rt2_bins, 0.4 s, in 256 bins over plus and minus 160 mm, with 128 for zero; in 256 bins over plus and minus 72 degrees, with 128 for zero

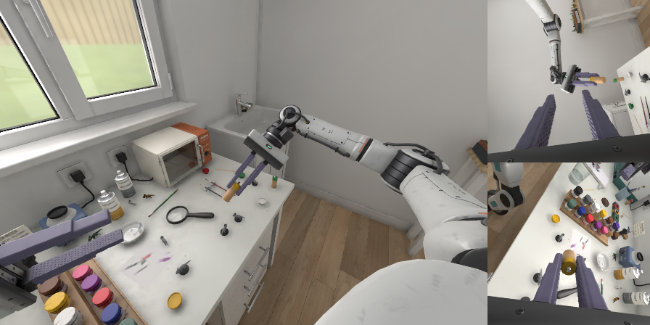R 481 -256 224, 0 77 -64, 73 44 53, 23. L 431 29 314, 0 -100 0, 9 0 -100, 46. Base. Head -35 34. Camera 143 -51 579, 68 -47 -56, -57 -82 0

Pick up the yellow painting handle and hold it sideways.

0 105 208 168 167 112 133 255 128 128 128 128 128 128 164 128 128 128 128 128
